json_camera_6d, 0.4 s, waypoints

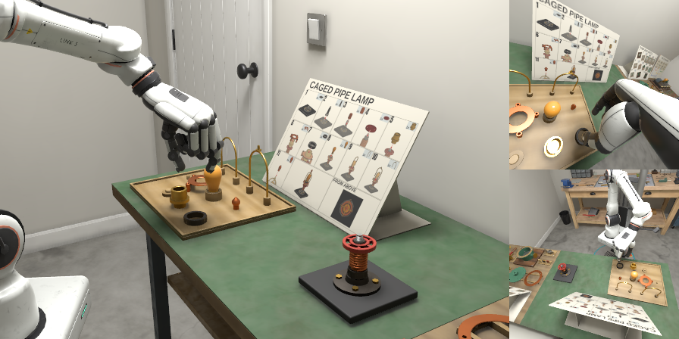R -132 -12 1242, 4 91 42, 98 5 -21, 27, tips 21 32 177, 21 101 178, 9 61 106, -14 57 93, -30 55 85. Camera 554, -1 -94 -35
{"arm": {"position": [-0.132, -0.012, 1.242], "rotation": [0.210, -0.421, 0.882, 0.977, 0.053, -0.207], "gripper": 0.027, "thumb": [0.021, 0.032, 0.177], "index": [0.021, 0.101, 0.178], "middle": [0.009, 0.061, 0.106], "ring": [-0.014, 0.057, 0.093], "little": [-0.030, 0.055, 0.085]}}

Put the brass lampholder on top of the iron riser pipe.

{"arm": {"position": [-0.179, 0.006, 1.301], "rotation": [0.079, -0.352, 0.933, 0.997, 0.018, -0.078], "gripper": 0.027, "thumb": [0.022, 0.032, 0.177], "index": [0.021, 0.101, 0.178], "middle": [0.009, 0.061, 0.106], "ring": [-0.014, 0.057, 0.093], "little": [-0.030, 0.056, 0.084]}}
